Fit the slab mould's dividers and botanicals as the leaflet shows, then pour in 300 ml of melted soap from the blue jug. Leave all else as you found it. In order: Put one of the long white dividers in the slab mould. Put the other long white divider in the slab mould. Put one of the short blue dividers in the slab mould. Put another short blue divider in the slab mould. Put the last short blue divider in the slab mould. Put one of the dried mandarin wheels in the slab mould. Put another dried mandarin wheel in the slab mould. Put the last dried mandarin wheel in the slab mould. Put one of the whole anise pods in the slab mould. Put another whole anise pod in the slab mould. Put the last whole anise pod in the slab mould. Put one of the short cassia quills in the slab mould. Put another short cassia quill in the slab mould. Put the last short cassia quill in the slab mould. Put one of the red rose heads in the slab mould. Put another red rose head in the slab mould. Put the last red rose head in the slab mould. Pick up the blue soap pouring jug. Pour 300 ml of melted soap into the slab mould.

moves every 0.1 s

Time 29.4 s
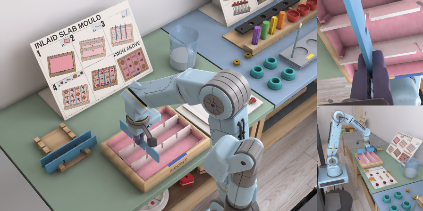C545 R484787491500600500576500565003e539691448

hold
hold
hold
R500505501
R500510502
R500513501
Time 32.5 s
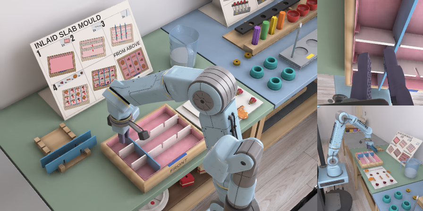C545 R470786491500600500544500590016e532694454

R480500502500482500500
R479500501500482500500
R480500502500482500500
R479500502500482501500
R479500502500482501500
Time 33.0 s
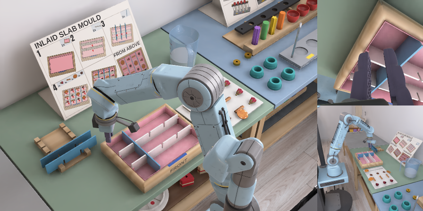C545 R460786492500600500513500599016e526698460

R479500501500482500500
R479500501500482500500
R479500501500482500500
R479500502500482500500
R479500502500482500500e489510514
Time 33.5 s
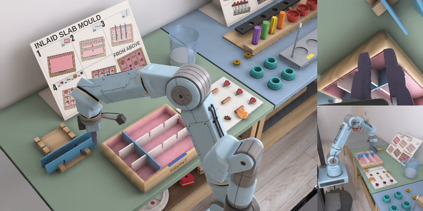C545 R447785493500600500475500597016e518702466

R479500502500482501500
R480500502500482501500
R480500501500482500500
R479500502500482500500
R480500501500483500500
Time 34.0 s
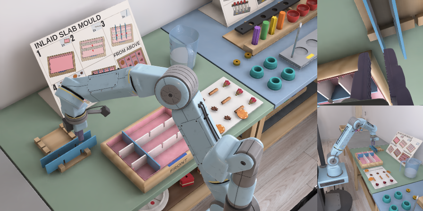C545 R436785494500600500443500582016e511708473

R485500501500488500500
R491500501500492500500
R496500501
R498500500
hold
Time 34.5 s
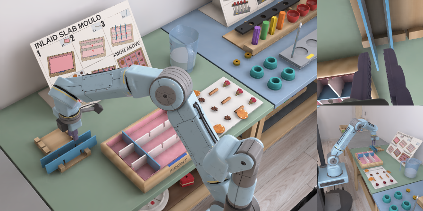C545 R432785494500600499435501576016e508711474

hold
R494506501
R487513502
R483523503500499500500
R484528503
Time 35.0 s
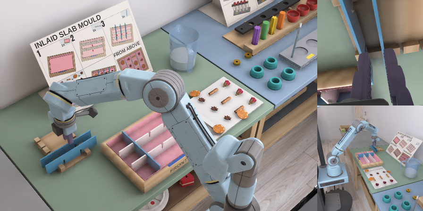C545 R427793495500600499435501576016e503715476

R489530502
R495528501
R498518502
R497509503
R498503502
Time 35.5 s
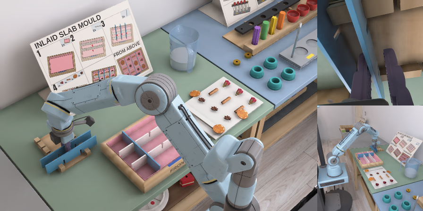C545 R424803497500600499435501576016e498721479

hold
R500500500
R500500500501500500484
R500500500
hold
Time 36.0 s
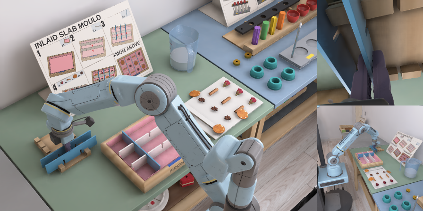C545 R424803497500600500435500576003e497721479

hold
hold
hold
R500491500
R500481500
R500470500
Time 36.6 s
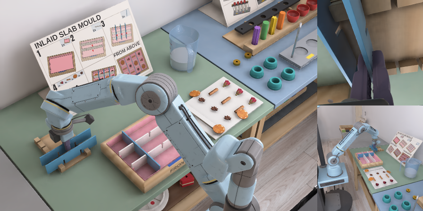C545 R424799497500600500435500576003e498720478

R501462500499501500500
R508464500499503500500
R514472501500507500500
R520483502500512500500
R524492502500516500500
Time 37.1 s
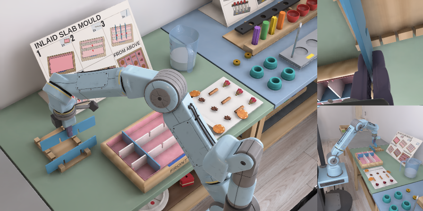C545 R429783497500600500443500582003e505712474

R527498502500517500500
R528500502500517500500
R530500502500518500500
R530500502500519500500
R529499502500518499500
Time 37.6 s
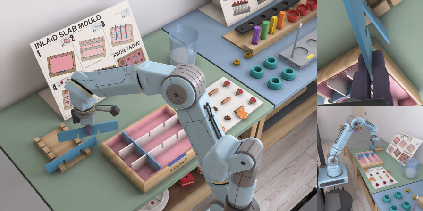C545 R443783498499600500471500596003e517704469

R529500503500518499500
R529500503500517500500
R530500502499518500500
R530500502500518500500
R529500502500518500500
